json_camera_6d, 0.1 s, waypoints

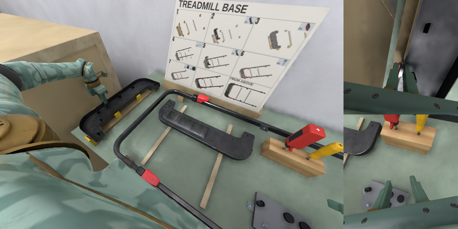R 473 250 313, 2 18 98, 100 2 -2, 40. L -412 -82 702, -1 64 77, 85 41 -33, 11. Base. Head 32 50. Camera 554, 0 -64 -77
{"right": {"position": [0.473, 0.250, 0.313], "rotation": [0.023, -0.984, 0.178, 1.000, 0.018, -0.025], "gripper": 0.040}, "left": {"position": [-0.412, -0.082, 0.702], "rotation": [0.527, -0.651, 0.547, 0.850, 0.409, -0.332], "gripper": 0.011}, "base": [0.000, 0.000, 0.000], "head": [0.560, 0.873]}

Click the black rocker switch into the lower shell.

{"right": {"position": [0.472, 0.249, 0.314], "rotation": [0.023, -0.984, 0.179, 1.000, 0.019, -0.025], "gripper": 0.040}, "left": {"position": [-0.408, -0.072, 0.709], "rotation": [0.529, -0.649, 0.547, 0.849, 0.404, -0.341], "gripper": 0.000}, "base": [0.000, 0.000, -0.001], "head": [0.544, 0.880]}
